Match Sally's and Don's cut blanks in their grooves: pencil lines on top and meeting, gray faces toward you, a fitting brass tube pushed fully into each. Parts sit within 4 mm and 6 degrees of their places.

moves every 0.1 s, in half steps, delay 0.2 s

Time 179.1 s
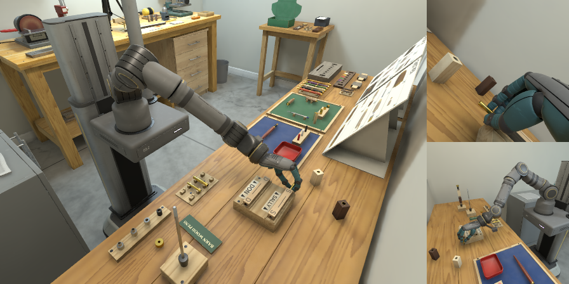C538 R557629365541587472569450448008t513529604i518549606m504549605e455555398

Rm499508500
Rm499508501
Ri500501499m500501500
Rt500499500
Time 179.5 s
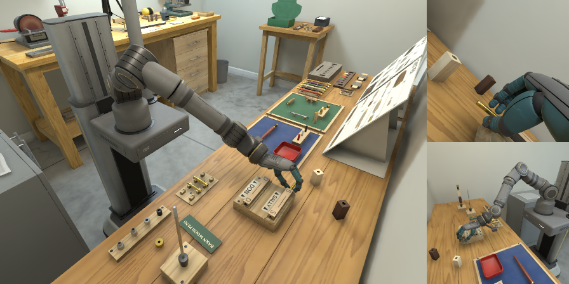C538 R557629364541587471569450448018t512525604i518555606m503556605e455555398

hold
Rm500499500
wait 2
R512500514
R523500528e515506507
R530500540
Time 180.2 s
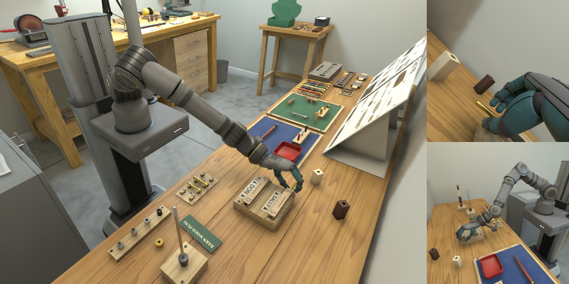C538 R557629365541587471569450448018t512525604i518555605m503555605e455555398

R530498540
R526498525497504506500
R525496508494508509500
R523494498492510513500
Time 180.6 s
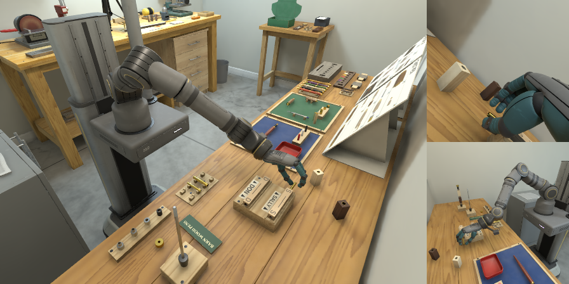C538 R563629371540587471569450447018t512525604i518555605m503555605e460556400

R519494495492510513500
R508496489
R496496485
R485496479
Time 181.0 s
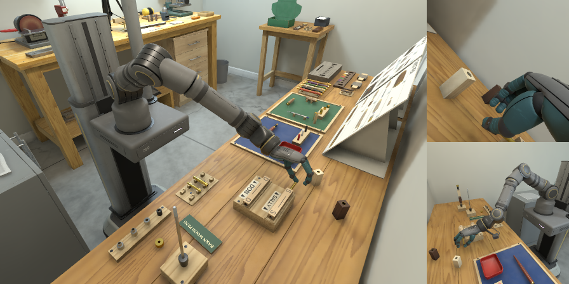C538 R566628370533588465570453446018t512525604i518555605m503555605e465556405

R483494479
R483492479
R482492477
R480490474
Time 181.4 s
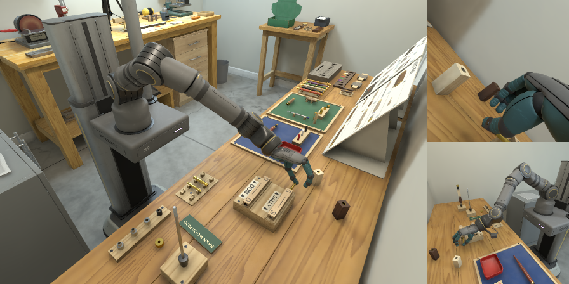C538 R564627367532588465570453446018t512525604i518555605m503555605e463555404

R480492474
R482494477
R485496479
R487496483
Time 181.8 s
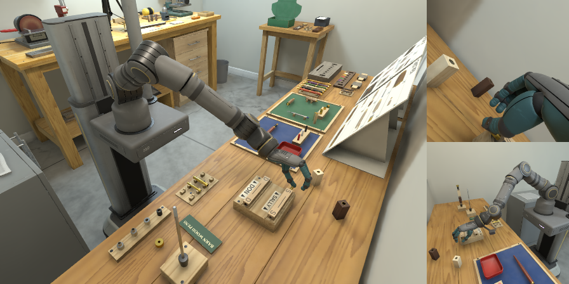C538 R561626363532588465570453446018t512525604i518555605m503555605e461554403

R488498486
R492498490
hold
hold
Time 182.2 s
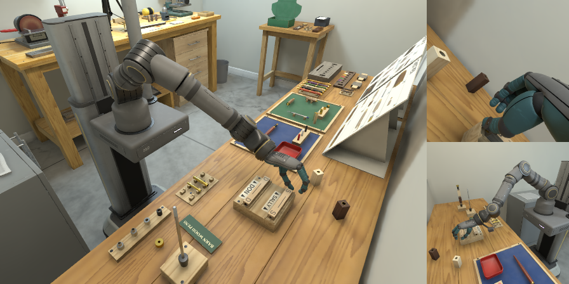C538 R558626360532588465569453446018t512525604i518555605m503555605e459553402

hold
R505484509
R505468519500502500500
R485454528502514502500e491462529
R459450527504528503500
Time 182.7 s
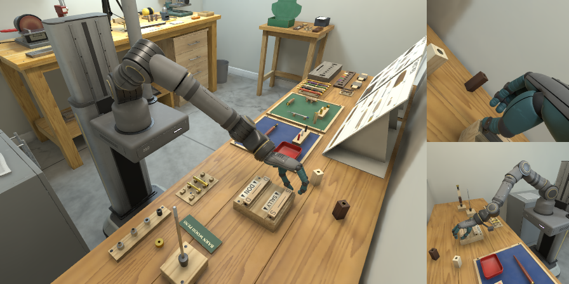C538 R559624361532588465569453446018t513525604i518555605m503555605e459552403

R431466525507546505500
R415486520509558506500
R406504518511564506500
R402510515513568504500
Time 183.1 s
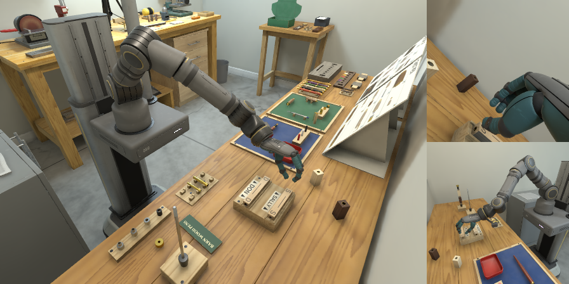C538 R551617365524589462559455433018t513525604i518555605m503555605e457544410

R402512517513568504500
R402512517514568502500
R402512515512568500500
R402514514512568500500
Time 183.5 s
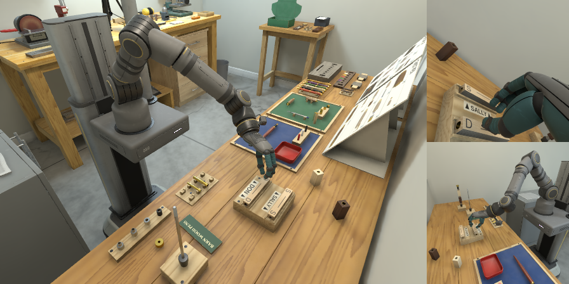C538 R532619369505593464524463410018t513524604i518555605m503555605e456540414

R402514515513568498500e494498497
R402516515513568496500
R402516514511568496500
R402518514511568496500
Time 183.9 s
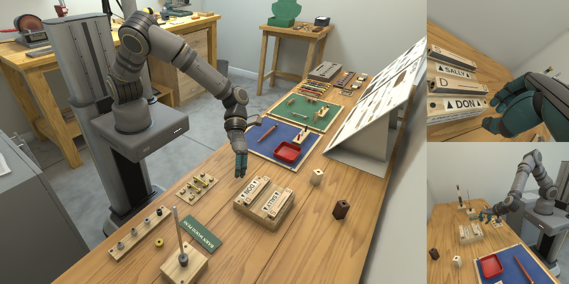C538 R517621372495595470491469405018t513524604i518555605m503555605e455539414

R409518513509564493500
R417518512509558493500
R438524507507544495500
R461528505505528497500
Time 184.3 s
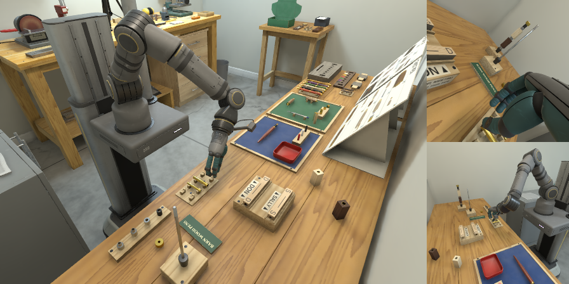C538 R500624375489597479454476414018t513524604i518555605m503555605e452538414

R479524502502514498500
hold
hold
R500500498
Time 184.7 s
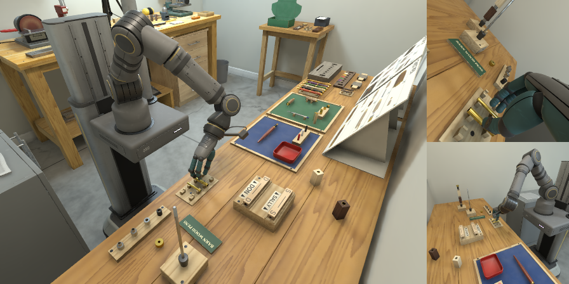C538 R493629376488598483440479423018t513524604i518555605m503555605e452539413

hold
R500502498
R500512500500498500500
R500524500
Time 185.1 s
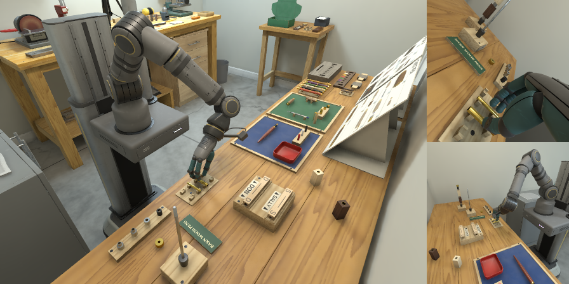C538 R493629376487598484440479423018t513524604i518555605m503555605e452539412

R500530500500496500500
R500528498500498500500
R500518498
R500508498
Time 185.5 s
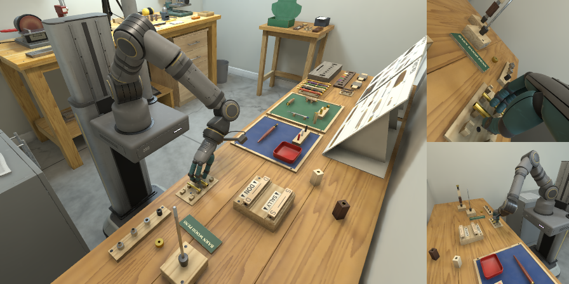C538 R493634376487598483441479422018t513524604i518555605m503555605e454541411

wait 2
Rt500503500i500499500m500497500
Rt500505500i500496500m500495500
hold
Rt500505500i500496500m500495500
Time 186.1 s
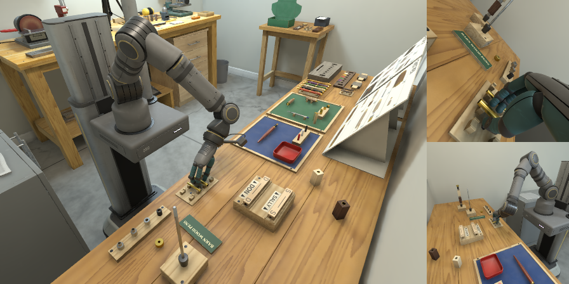C538 R493635376488598483441479422014t513527604i518553605m503553605e454542411

Rt500504500i500496500m500495500
Ri500496500m500495500
Rt500499500m501500500
Rt500505498i500499499m501498499
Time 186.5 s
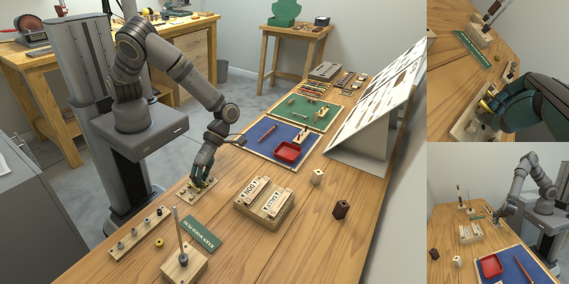C538 R493634376488598483441479422007t513530605i518550605m503549606e454542411

hold
Rt501507498i500499499
Ri500498500m500497499
Rt500505499
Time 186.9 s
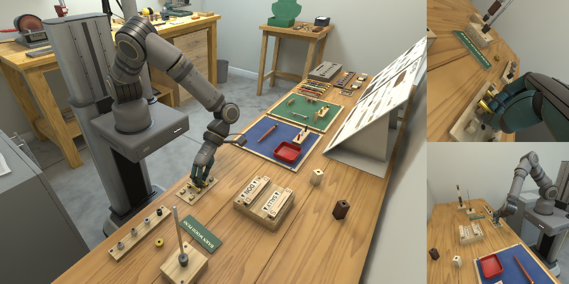C538 R493634376488598483441479422006t513530604i518549605m504549606e454542411

hold
hold
Rt501505499i500497499
Rm500498499
hold
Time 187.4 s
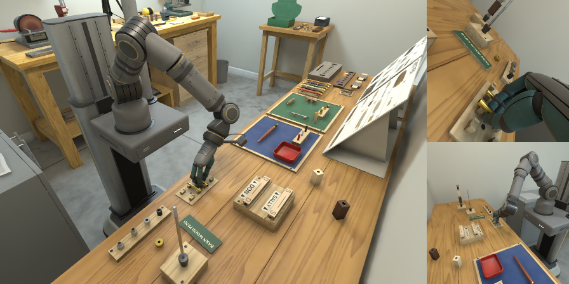C538 R493634376488598483441479422006t513530605i518549605m504548606e454542411

Rt500505498
Ri500498499
hold
hold
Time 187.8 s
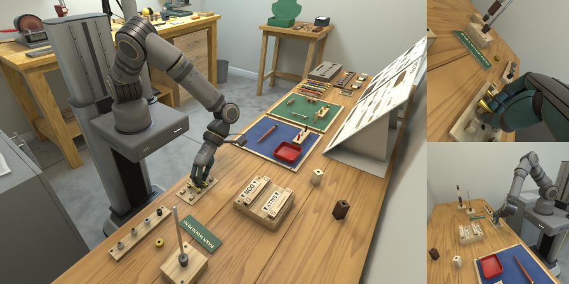C538 R493634376488598483441479422006t513530605i518549605m504549606e454542411

hold
hold
R500482498498498500500
R503468494494492497500
R508464487483480493500
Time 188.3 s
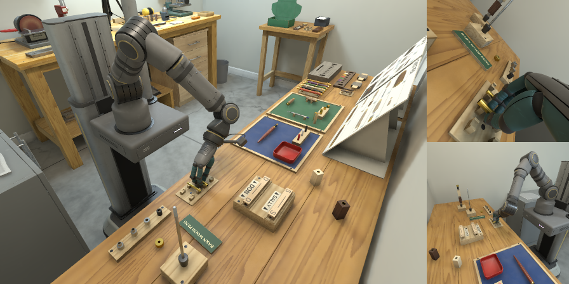C538 R493633376488598483442479422006t513530604i518549605m504549606e454541411

R514472478473466489500
R519484473468454486500
R520490467466448488500
R522492465469444493500
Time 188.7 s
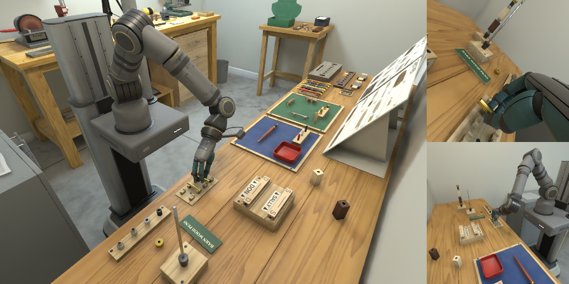C538 R496629372497595469454471416006t513530604i518549605m504549606e451537415

R525494462470442497500
R527494460475438504500e485496493
R528494458480436509500
R528494456486436512500
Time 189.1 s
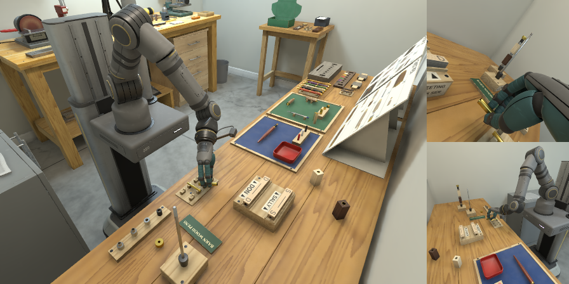C538 R501627365513588454483456412006t513530604i518549605m504549606e450535416

R528494454492436513500
R529494452494436513500
R529494452496434513500
R529494452496434511500
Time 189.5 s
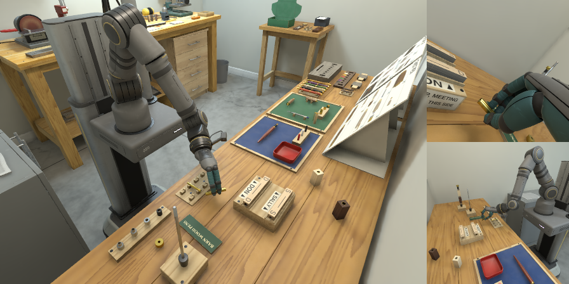C538 R506626358524586455521450416006t513530604i518549605m504549606e445534415

R527494452499434508500
R527496450499434504500
R527498450500434502500e437538428
R527502452498434498500e424558414
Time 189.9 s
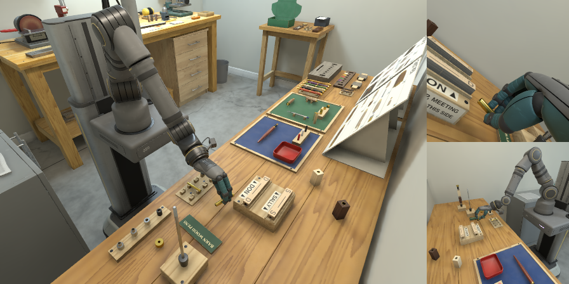C538 R512626349537587468558451434006t513530604i518549605m504549606e439536409

R524504453497440495500e416576408
R523510463497456493500e436576426
R521514475499472496500
R516512489
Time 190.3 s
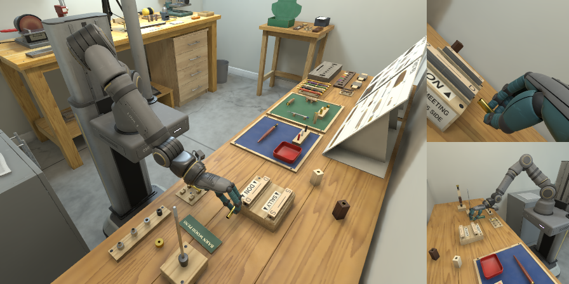C538 R516627343545587479575450455006t513530604i518549605m504549606e427547395

R509506495
hold
hold
hold
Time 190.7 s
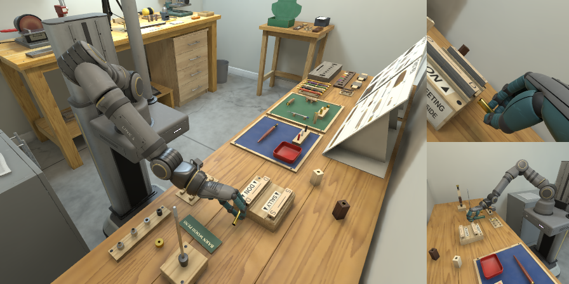C538 R518629342548586482576449460006t513530604i518549605m504549606e425551392

hold
hold
R502500500
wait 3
R505500507496498499500
R508500514494498501500
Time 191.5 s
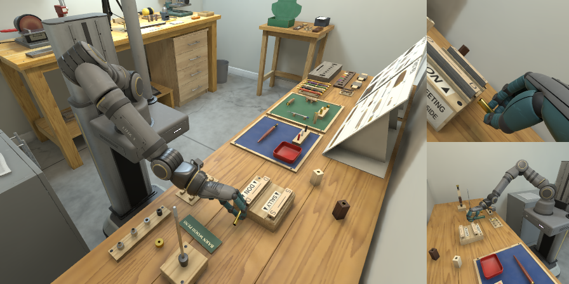C538 R518629342548586482576449460006t513530604i518549605m504549606e425552392

R510500514
R508500510496500501500
hold
R504500503
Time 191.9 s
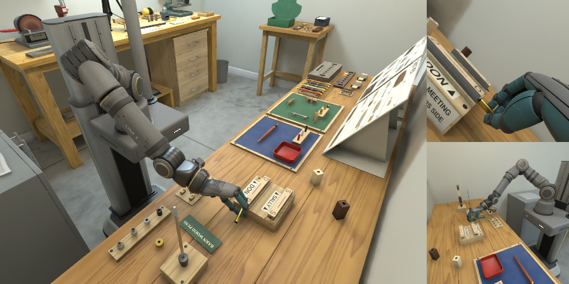C538 R520629344547586480577449462006t513530604i518549605m504549606e427550392

R504500503500504502500
R504500503498506502500
R503498507497512504500
R501498508495516505500
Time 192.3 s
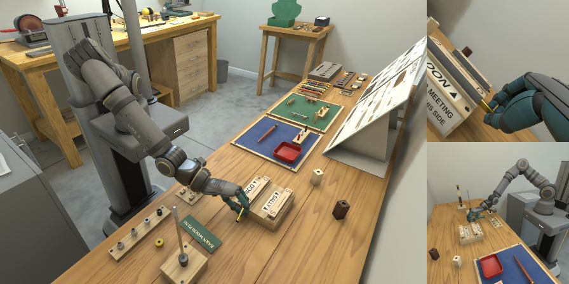C538 R520629344546586478577449461006t513530604i518549605m504549606e429549393

R502496511495522507500
R502496511493522507500
R504496511
R504498511498508502500
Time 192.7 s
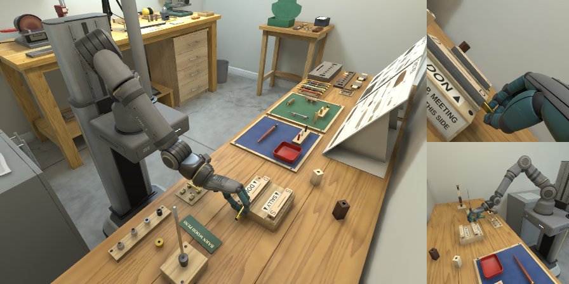C538 R521628346540587470573450454006t513530604i518549605m504549606e436544399

hold
hold
R502500500
hold
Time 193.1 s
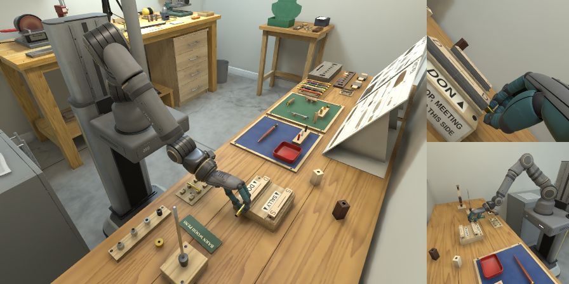C538 R521628347539587469572450452006t513530604i518549605m504549606e438543401

hold
Rt500504499
Rt500501500i500499500m500499500
Rt500499500i500501500m500501500
Rt500499500i500502500m500502500
Rt500498500i500502500m500502500
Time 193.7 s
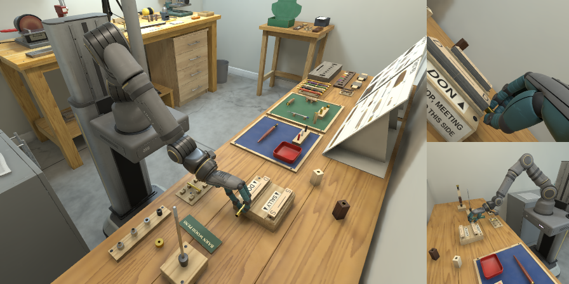C538 R521628347539587469572450452007t513530605i518550605m504549606e438543401

Rt500498500i500503500m500503500
Rt500496500i500504500m500505500
Ri500502500
hold
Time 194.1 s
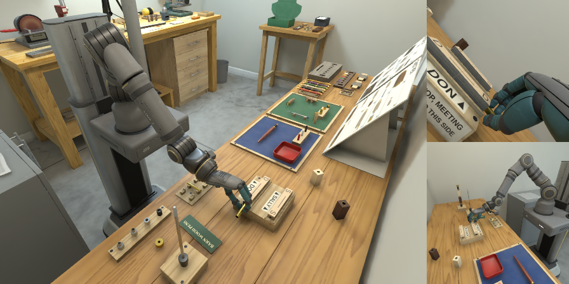C538 R521628347539587469572450452012t513527605i518552605m504552606e438543401

Rm500500499
hold
hold
Ri500501500
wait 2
R493500491
R485500481
R475500467
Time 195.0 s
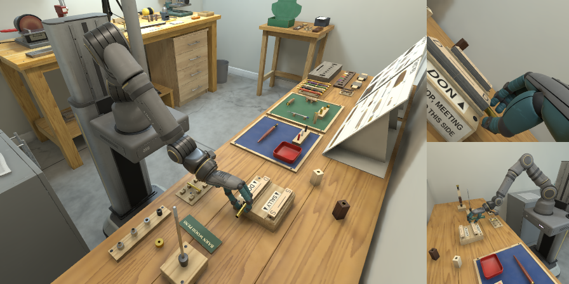C538 R521628347539587469572450452017t513525605i518555605m504554605e438543401

R470498460
R470498462
R477498470
R490498476509500497500
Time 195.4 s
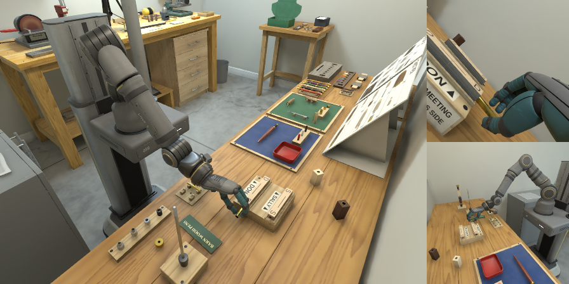C538 R517628342539587469572450452017t513525605i518555605m504554605e434544398

R504496476517498493500
R510496477524498490500
R512496480522498490500
R512496492516500493500
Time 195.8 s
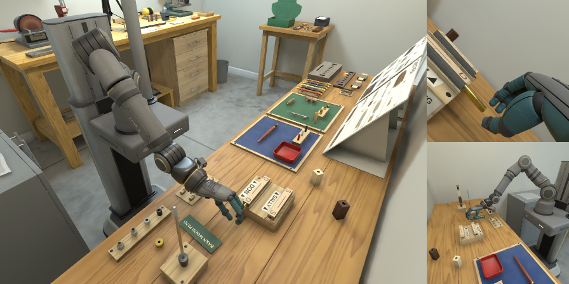C538 R516628337542587476571452449017t513525605i518555605m504554605e430547395

R513496504
R515496517
R517496521
R516494523
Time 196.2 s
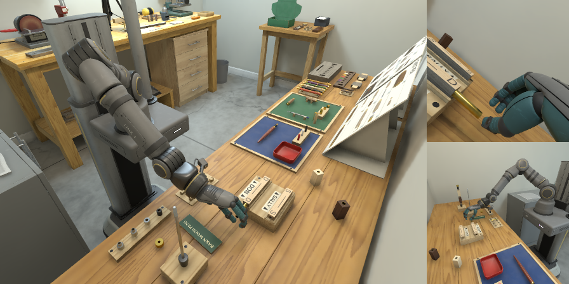C538 R518628337545588482570453446017t513525605i518555605m504554605e428550393

R518492523
R518492523
R520492526
R518494523
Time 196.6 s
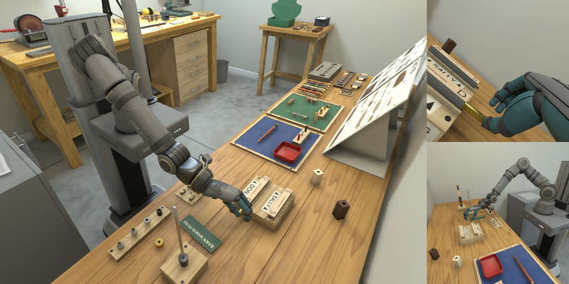C538 R521626341545587482570453446017t513525605i518555605m504554605e432547395

R515496521
R513498517
R510500514
R507500509
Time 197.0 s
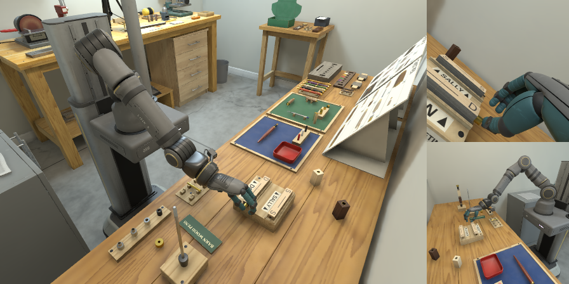C538 R524626345545587482570453446017t513525605i518555605m504554605e435545397

hold
hold
hold
R491484492t500503499i499499500
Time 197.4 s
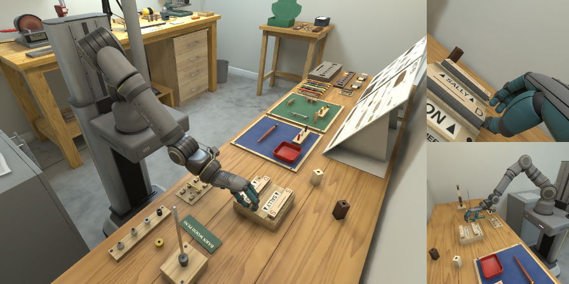C538 R525626346545587482570453446017t513525605i518555605m504554605e435545398

R482470487498498500500t500505499i499498500m500499500
R471452493489490494500
R466448506477480490500
R462460518466472484500t500497501
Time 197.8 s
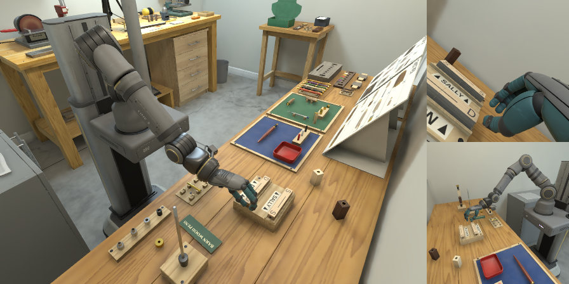C538 R523621345546587481570451448012t513528604i517553605m504554605e432543399

R464476522457466480500
R465492524453462478500e451522477
R465498526449462479500e458530474
R465502528447464481500
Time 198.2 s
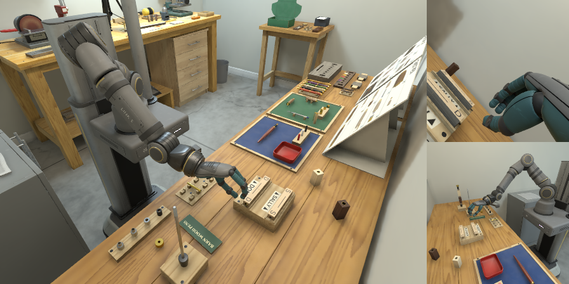C538 R516616349561574470571433480014t513526605i517553605m504553605e423544398

R465506528446466483500
R463508528444468486500
R461510528443468490500
R458512529441470498500
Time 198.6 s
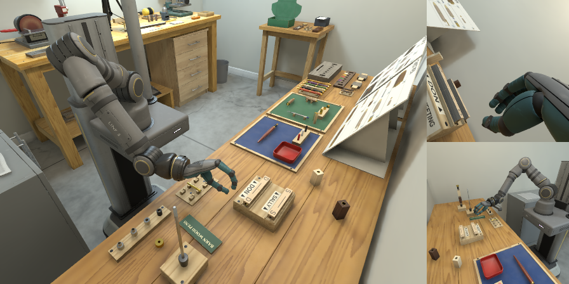C538 R511616353573558463566426513015t513526605i517553605m504553605e417548394

R458512531444470507500
R456512533452468520500
R456512533462468534500
R458512531476468547500
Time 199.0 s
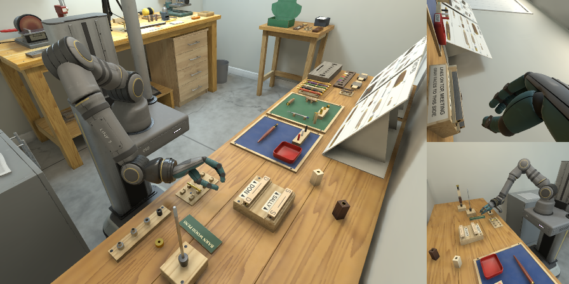C538 R504617358579547459562438549015t513526605i517553605m504553605e416548395

R463510528490470555500
R468510523504472560500
R473508518514474559500
R477510514522474559500
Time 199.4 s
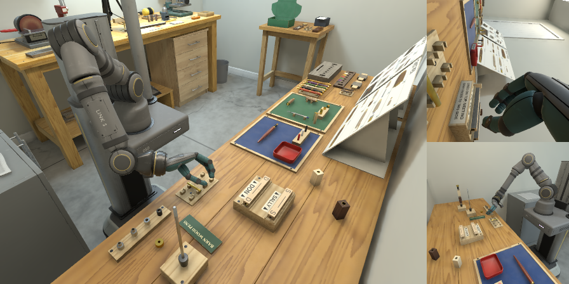C538 R497620364569566468566463566015t513526605i517553605m504553605e420539403

R480510513527474557500
R480514513531474554500
R482514511534474552500
R482518509534474551500
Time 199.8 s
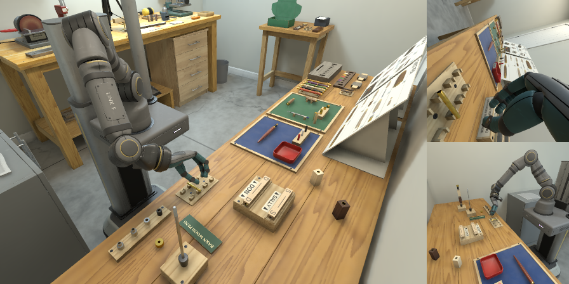C538 R491623368543590493565475572015t513526605i517553605m504553605e427537405

R484520509532476548500
R488526508524482539500
R493528507516488527500
R497520504508494514500
